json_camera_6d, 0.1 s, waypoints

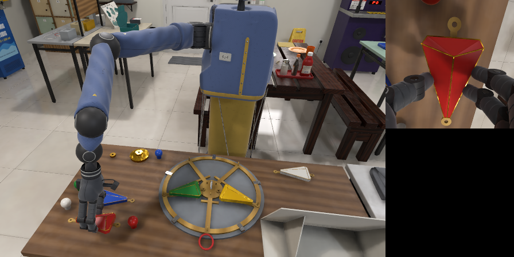R -339 310 866, -9 92 39, -3 39 -92, 47, tips 0 -34 177, 15 40 179, -15 30 179. Base. Camera 830, 1 -82 -57
{"arm": {"position": [-0.339, 0.310, 0.866], "rotation": [0.996, 0.094, 0.004, -0.033, 0.387, -0.922], "gripper": 0.047, "thumb": [0.000, -0.034, 0.177], "index": [0.015, 0.040, 0.179], "middle": [-0.015, 0.030, 0.179]}, "base": [0.000, 0.000, 0.000]}

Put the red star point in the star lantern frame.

{"arm": {"position": [-0.262, 0.270, 0.860], "rotation": [0.950, 0.091, 0.298, 0.277, 0.190, -0.942], "gripper": 0.032, "thumb": [0.000, -0.019, 0.173], "index": [0.015, 0.028, 0.177], "middle": [-0.015, 0.019, 0.177]}, "base": [0.000, 0.000, -0.001]}
